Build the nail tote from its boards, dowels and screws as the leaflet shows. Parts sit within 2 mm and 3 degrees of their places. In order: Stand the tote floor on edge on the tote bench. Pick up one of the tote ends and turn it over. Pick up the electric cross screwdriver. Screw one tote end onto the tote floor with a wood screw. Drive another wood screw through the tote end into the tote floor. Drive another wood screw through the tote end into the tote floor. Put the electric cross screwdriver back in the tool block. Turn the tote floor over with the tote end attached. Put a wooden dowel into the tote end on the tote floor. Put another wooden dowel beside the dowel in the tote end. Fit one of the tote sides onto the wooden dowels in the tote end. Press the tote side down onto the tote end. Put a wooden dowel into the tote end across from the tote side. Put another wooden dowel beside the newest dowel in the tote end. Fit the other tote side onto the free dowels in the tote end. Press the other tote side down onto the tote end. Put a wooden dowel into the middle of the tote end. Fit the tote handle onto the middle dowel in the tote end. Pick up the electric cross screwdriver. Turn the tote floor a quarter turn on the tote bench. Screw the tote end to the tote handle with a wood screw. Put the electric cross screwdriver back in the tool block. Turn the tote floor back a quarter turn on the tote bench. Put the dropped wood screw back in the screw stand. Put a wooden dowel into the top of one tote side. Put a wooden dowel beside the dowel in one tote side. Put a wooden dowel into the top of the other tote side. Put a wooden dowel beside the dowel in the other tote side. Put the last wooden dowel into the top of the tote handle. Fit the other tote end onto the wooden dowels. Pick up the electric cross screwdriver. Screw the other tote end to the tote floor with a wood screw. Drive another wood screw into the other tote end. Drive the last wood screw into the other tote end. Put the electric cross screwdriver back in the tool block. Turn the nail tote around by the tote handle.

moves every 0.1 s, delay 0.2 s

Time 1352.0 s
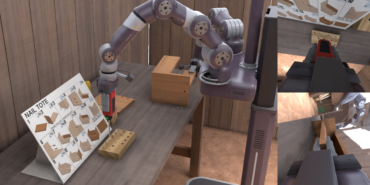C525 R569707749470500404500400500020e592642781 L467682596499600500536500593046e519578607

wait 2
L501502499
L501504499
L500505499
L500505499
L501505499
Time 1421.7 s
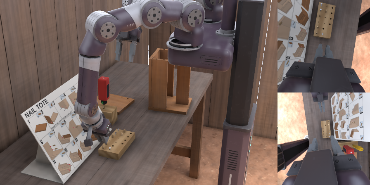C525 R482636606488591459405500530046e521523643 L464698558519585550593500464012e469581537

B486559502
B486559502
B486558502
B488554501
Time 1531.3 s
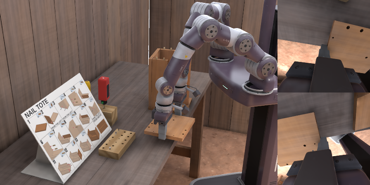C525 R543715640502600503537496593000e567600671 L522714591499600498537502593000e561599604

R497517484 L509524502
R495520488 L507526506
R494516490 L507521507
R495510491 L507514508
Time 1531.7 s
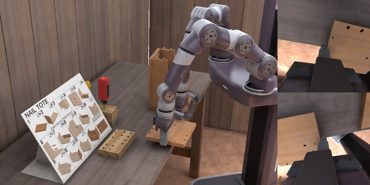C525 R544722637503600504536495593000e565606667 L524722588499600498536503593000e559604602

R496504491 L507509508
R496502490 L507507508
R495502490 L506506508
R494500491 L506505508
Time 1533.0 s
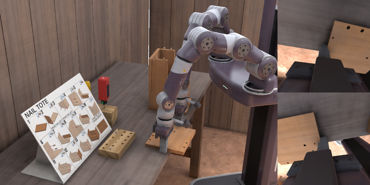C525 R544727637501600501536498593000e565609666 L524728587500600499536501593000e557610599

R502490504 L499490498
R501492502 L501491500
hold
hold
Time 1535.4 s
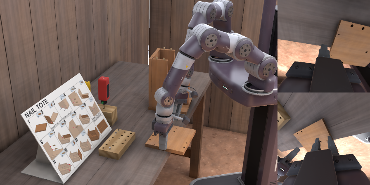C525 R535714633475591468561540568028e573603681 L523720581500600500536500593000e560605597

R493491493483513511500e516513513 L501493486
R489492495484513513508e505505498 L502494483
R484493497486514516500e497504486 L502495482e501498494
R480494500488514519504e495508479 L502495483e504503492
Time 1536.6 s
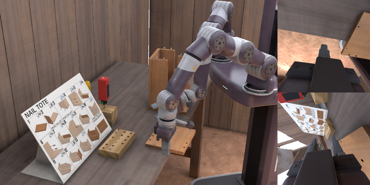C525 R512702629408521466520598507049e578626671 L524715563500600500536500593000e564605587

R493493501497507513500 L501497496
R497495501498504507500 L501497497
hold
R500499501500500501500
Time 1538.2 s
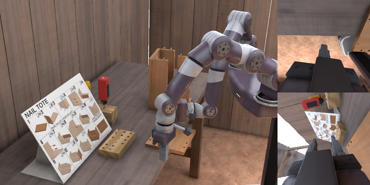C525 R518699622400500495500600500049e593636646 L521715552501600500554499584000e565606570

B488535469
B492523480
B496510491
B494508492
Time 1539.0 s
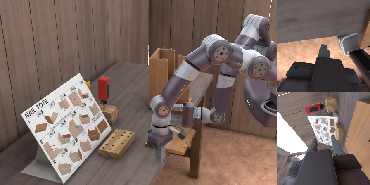C525 R526699619400500510500600500049e605636631 L519715550501600499565500576000e566606560

B463549448
L500500501 B463550448
B465548450
B468541456
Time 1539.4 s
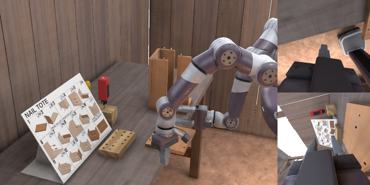C525 R540699615403500524500600500049e619636616 L523714547501600500576500565000e570606551

B475532465
B482523476
B492511488
hold
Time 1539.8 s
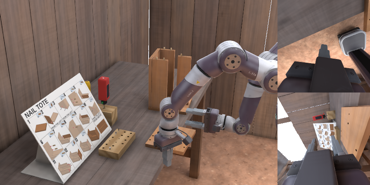C525 R549699611406500534500600500049e628636605 L525714546501600500582499557000e572606545

hold
hold
hold
hold
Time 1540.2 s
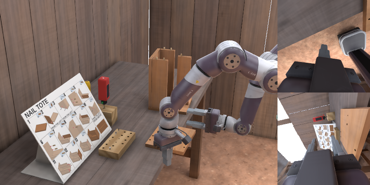C525 R549699612406500535500600500049e628636604 L524715547501600499583500556000e572606545

hold
hold
hold
Re495498498 Le500500500
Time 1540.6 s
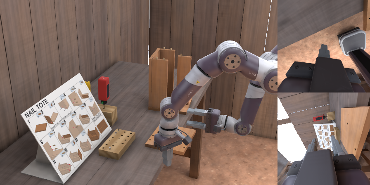C525 R549699611406500535500600500049e628636604 L525715546501600500582499557000e572606545

Re490496495 Le499501499
Re487495493 Le499502500
R501499500e487495493 Le500501501
R497498496e490498492
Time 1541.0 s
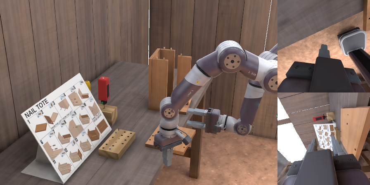C525 R549699611406500535500600500049e625634602 L525715546501600500582499557000e572606545

R492496490e493500492
R483494480e493500490
R475492471e494504487 Le499502500
R474493467
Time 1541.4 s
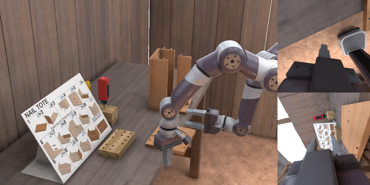C525 R545698607406500535500600500049e622633599 L525715546501600499582499557000e572606545

R479497469
R497507480
R517518493
R532528504
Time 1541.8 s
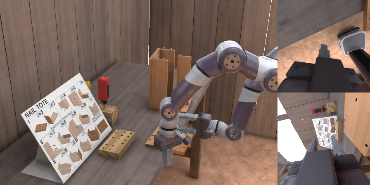C525 R538698595406500535500600500049e621638593 L525715546501600500582499557000e572606545

R539534511
R538537516
R534539519 L501499500
R526537520
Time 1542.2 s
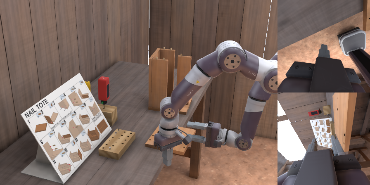C525 R552711599406500535500600500049e624646592 L525715546501600499582499557000e572606545

R518533521499501500500
R509523517
R503513512
R500505506
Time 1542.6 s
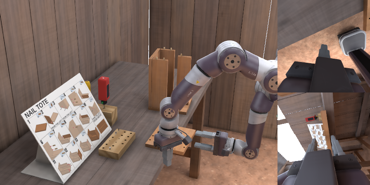C525 R559725607406500535500600499049e625657594 L525715546501600499582499557000e572606545

hold
hold
R493499501
R485499503501501500500
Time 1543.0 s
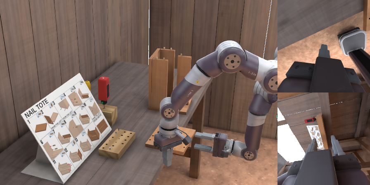C525 R559726608406500535500600499049e625659595 L525715546501600500582499557000e572606545

R477498507
R473498510
R473499511
R477499511
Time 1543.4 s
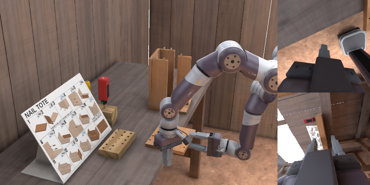C525 R550726610407500536500600500049e621660599 L525715546501600500582499557000e572606545

R484499508
R491499504
R497499502
hold
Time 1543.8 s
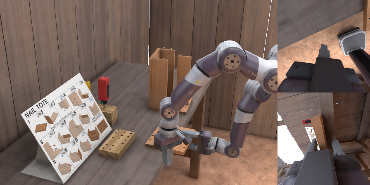C525 R542726613407500536500600500049e618662602 L525715546501600499582499557000e572606545

hold
R501499500500500500460
R500499500500500500460
R501499500500500500460
R501499501500500500480
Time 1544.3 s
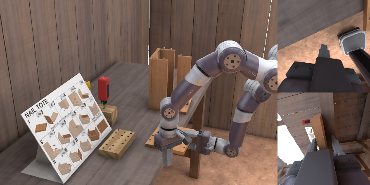C525 R542726613407500536500600500034e618662602 L525715546501600499582499557000e572606545

hold
hold
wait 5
R501495500 L501498501
R502488500 L501497501
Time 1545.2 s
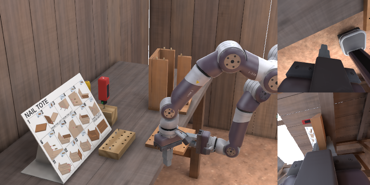C525 R542726613407500536500600500020e617661602 L525715546501600500582499557000e572606545

R502475500
R503465501502499500500 L502496500
R502459503507497499500 L502496500
R501458507513495497500
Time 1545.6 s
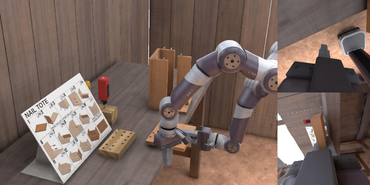C525 R542718614406502535503600501020e617652602 L525714546501600500583499557000e573605545

R500463511519493495500e495464516 L501497501e499501499
R500469514523491494500 L501497501
R500472515525489494500 L502497501
R501473516525488495500 L502497500
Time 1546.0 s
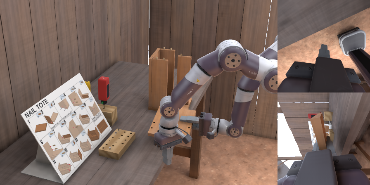C525 R543704617403502525509596527020e616636609 L525713546501600500582499557000e573605545

R504474517525488496500 L502496500
R506475517525488497500
R508476517525488499500 L501497501
R510477517525488500500 L501496501
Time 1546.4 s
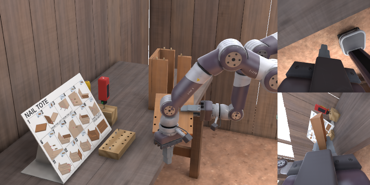C525 R544694623400504507508579561020e617625621 L525712546501600500582499557000e573604545

R512478517524488502500 L501495501
R514478517524487504500 L502495500
R517478518524487506500 L502494500
R520478519524487507500 L502494501
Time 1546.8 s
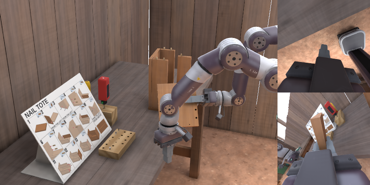C525 R548686630401504489493553584020e620616635 L525711546501600500582499557000e574604545

R522479519523488509500 L502494501
R524479519523488512500 L502495501
R526479518522488514500 L501495500
R529479518522488515500 L501495500
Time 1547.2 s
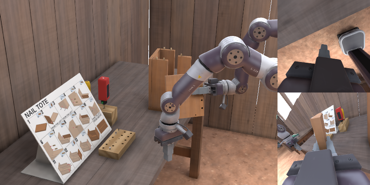C525 R557678637405499470471520593020e627611650 L525709547501600499582499557000e575602545

R531480517521489517500 L501494500
R532481516520490519500 L502494501
R534482515519490519500 L501494501
R535482515520490520500 L501495500
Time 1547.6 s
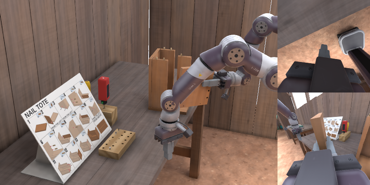C525 R569670644412490453455484588020e636610661 L525707547501600499582499557000e575601545

R537483514519491521500 L501495500
R538485512518491521500 L501496500
R539486511518491521500 L501497500
R539486511518491521500 L501497500
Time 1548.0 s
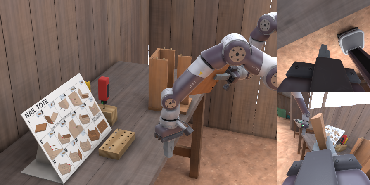C525 R584664650425481437453448572020e645611669 L525706547501600499583499557000e576600545

R539486511517490521500 L501497500
R540487510517490521500 L501497499
R540489510517490521500 L501497499
R540489510517489521500
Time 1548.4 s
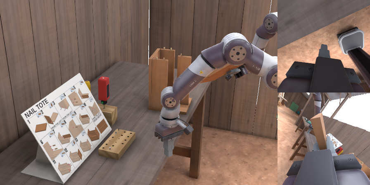C525 R601659655441479422464420548020e652611673 L525705547501600499582500557000e576600545

R539489511518488520500e508491512 L501498500e499501500
R538490512518489519500e505482518 L501497500e499501500
R534491513518489517500e504479518 L501497500e500500499
R530492513516489515500e504482513 L501497500e500500499
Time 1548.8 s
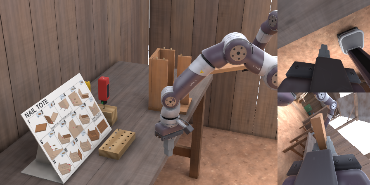C525 R617656660459487410484404521020e657606677 L525704547501600499582499557000e576599545

R522493510512492511500e503488506
R514495506507495507500e502492504 L501497499e499501500
R506497502504497504500 L501498499
R502498500501499502500
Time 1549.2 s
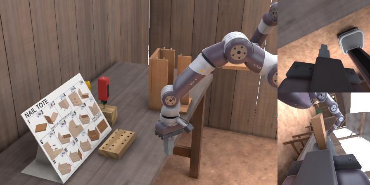C525 R626653665471499404498400501020e658600681 L526703547501600499582499557000e577599545

hold
hold
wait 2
L501499498
R500498498
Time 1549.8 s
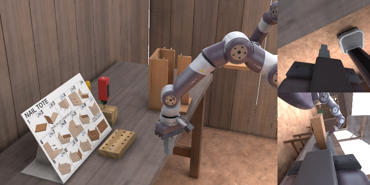C525 R626653665472500404499400500020e658600681 L526703547501600499582500557000e577599545

hold
hold
hold
hold
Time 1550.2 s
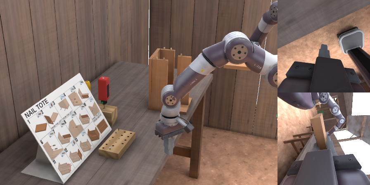C525 R626653665472500404499400500020e658600680 L526703547501600499582500557000e577599545

R501494499e500496501 L501494499e499495500
R501485499e500487501 L501486499e499487500
R501477499e500479501 L500478499e499480500
R502474499e500476501 L501475499e499477500
R501475500499500501500e500477501 L501475500e499476500
R501479500e499481502 L501480500e499481500
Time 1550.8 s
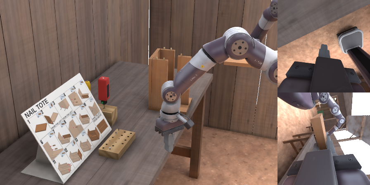C525 R626647665472500404499400500020e658592680 L525697547501600499582500557000e577591545

R501488499 L501489500e499490500
R501495499 L501496499
hold
hold
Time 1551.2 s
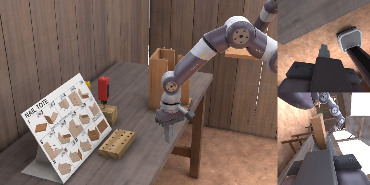C525 R626640665472500404500400500020e658586681 L526690547501600499582500557000e577586545

hold
B501500500
B506499500
B514497500
B525495500
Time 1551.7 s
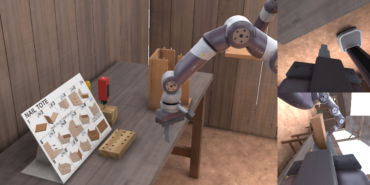C525 R626640665472500404500400500020e657587681 L526690547501600499582500557000e576586545

B534493500
B543491501
B551490501
B557489500
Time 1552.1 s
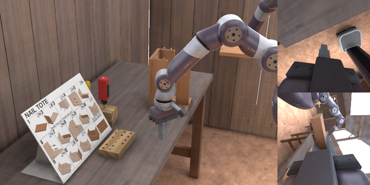C525 R617640671472500404500400500020e646587689 L516690553501600500582500557000e565586553

B561487500
B564486501
B566486501
B567487500
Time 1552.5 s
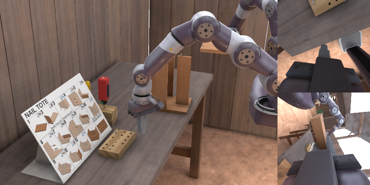C525 R595640684472500404500400500020e624587702 L495690566501600499582499557000e543586566

B565487500
B562488500
B557488501
B551489501
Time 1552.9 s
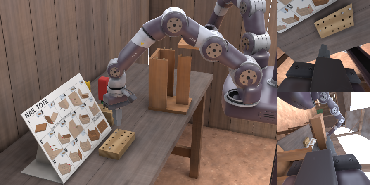C525 R571640699473500404499400500020e601586717 L471690581501600499582499557000e520585581

B543491500
B535493500
B526495500
B516497500
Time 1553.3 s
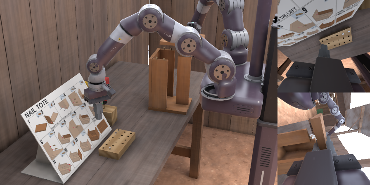C525 R554640711473500404500400501020e584586727 L453690592501600499582500557000e504585591

hold
hold
L503498499 B500500500
R500500497 L504497505501501500500
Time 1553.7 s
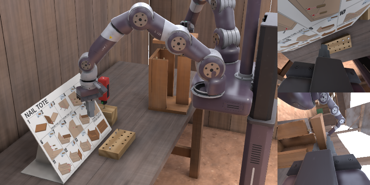C525 R549640713473500404500400500020e581586729 L448690595501600499582500557000e500585593

R497503497 L507494513502503500500
R497503496 L515488523503506500500
R500502494 L524481531504509501500
R501502494 L530477538506511501500
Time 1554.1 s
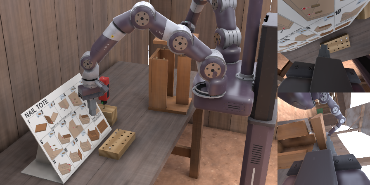C525 R548641712473500404500400500020e580587729 L451688599501600501584499554000e503582595

R500503494 L532475542506511501500
R498504493 L532475544507511501500
R497505491 L532476544507512500500
R497506490 L532475543507512500500
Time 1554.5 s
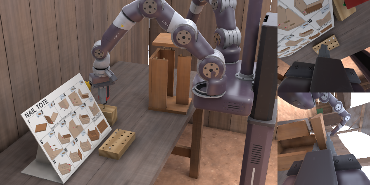C525 R548643710473500404500400500020e579587729 L462679615499600508591497541000e513572602

R497506490 L532475543507512500500
R497505490 L533474544507512500500
R497505491 L533475544507512500500
R498505493 L533474544507512500500
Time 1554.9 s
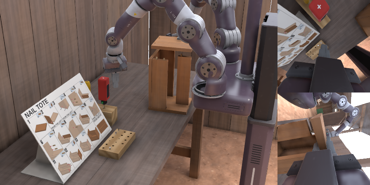C525 R546646706473500404500400501020e578589728 L475669634500599517597496525000e525564607

R499505494 L533474543507512500500
R499504495 L534474543507512500500
R499503495 L533475543507512501500
R499504495 L533474543507512501500
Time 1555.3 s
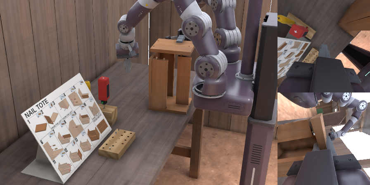C525 R545649704473500404500400500020e576590728 L488659652503597525600495508000e535560610

R499504495 L533474543507512500500
R500503496 L533474543508512500500
R500501497 L533474543508512500500
R500500497 L532474540507511500500
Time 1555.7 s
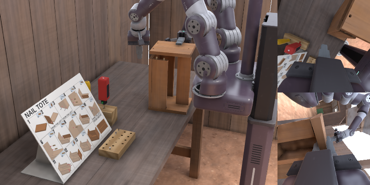C525 R545651702473500404500400500020e575591728 L501649671506594532599497490000e542558612

R500500497 L529477536506510500500
R501500497 L521483527505508500500
R501500498 L513489516503505500500
R500500498 L507494507502502500500
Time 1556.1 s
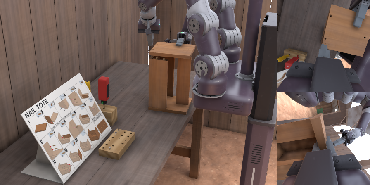C525 R544652702473500404500400500020e575592728 L513640687510591539597500476000e546557615

hold
hold
hold
hold
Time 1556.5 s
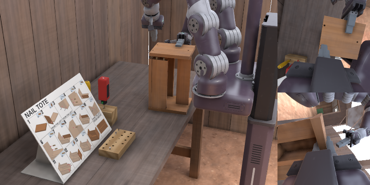C525 R544652701473500404500400500020e575592729 L515638690511591541596500473000e547557616

R501499500499501501500
R501500501
R501501501
R500503499
